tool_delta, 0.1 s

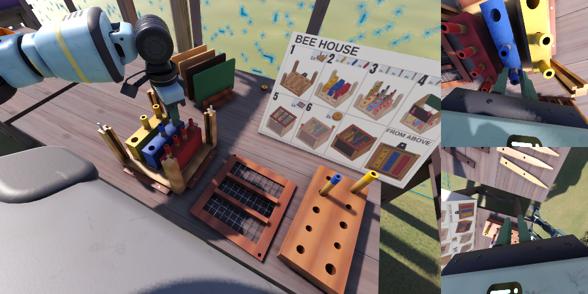R 473 181 29, 0 100 0, 3 0 -100, 14. L -131 376 402, 0 100 0, -53 0 85, 26. Base. Head 29 51. Camera 483, 0 78 62, 100 0 0

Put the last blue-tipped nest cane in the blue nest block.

R500500500 L499500464 B500500500
